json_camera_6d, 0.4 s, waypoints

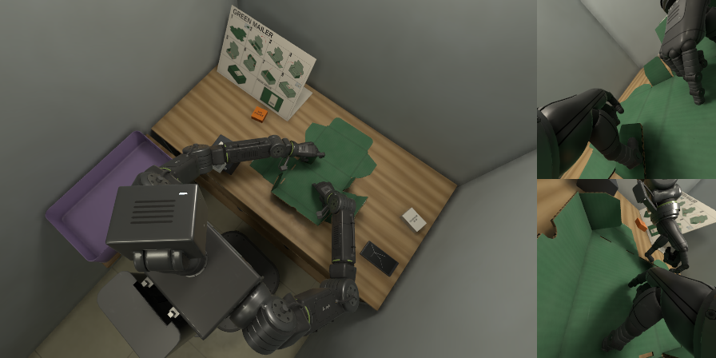R 203 66 1236, -1 31 95, -39 -88 28, 62, tips 13 -12 102, 13 88 104, 5 37 62, -9 34 56, -18 33 50. L 190 -82 1255, 43 26 86, -90 18 40, 29, tips 13 -11 91, 13 -68 91, 5 -37 62, -8 -34 56, -18 -32 50. Base. Camera 1223, 1 -32 -95
{"right": {"position": [0.203, 0.066, 1.236], "rotation": [-0.920, 0.370, -0.128, -0.391, -0.877, 0.278], "gripper": 0.062, "thumb": [0.013, -0.012, 0.102], "index": [0.013, 0.088, 0.104], "middle": [0.005, 0.037, 0.062], "ring": [-0.009, 0.034, 0.056], "little": [-0.018, 0.033, 0.050]}, "left": {"position": [0.190, -0.082, 1.255], "rotation": [0.050, 0.947, -0.316, -0.901, 0.180, 0.395], "gripper": 0.029, "thumb": [0.013, -0.011, 0.091], "index": [0.013, -0.068, 0.091], "middle": [0.005, -0.037, 0.062], "ring": [-0.008, -0.034, 0.056], "little": [-0.018, -0.032, 0.050]}, "base": [0.000, 0.000, 0.000]}

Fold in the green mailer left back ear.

{"right": {"position": [0.204, 0.073, 1.248], "rotation": [-0.920, 0.369, -0.131, -0.391, -0.874, 0.288], "gripper": 0.047, "thumb": [0.013, -0.005, 0.104], "index": [0.014, 0.074, 0.107], "middle": [0.005, 0.037, 0.062], "ring": [-0.009, 0.034, 0.056], "little": [-0.018, 0.033, 0.050]}, "left": {"position": [0.190, -0.086, 1.248], "rotation": [0.050, 0.948, -0.314, -0.920, 0.165, 0.354], "gripper": 0.029, "thumb": [0.014, -0.011, 0.091], "index": [0.012, -0.068, 0.091], "middle": [0.005, -0.037, 0.062], "ring": [-0.008, -0.034, 0.056], "little": [-0.018, -0.032, 0.050]}, "base": [0.000, 0.000, 0.000]}
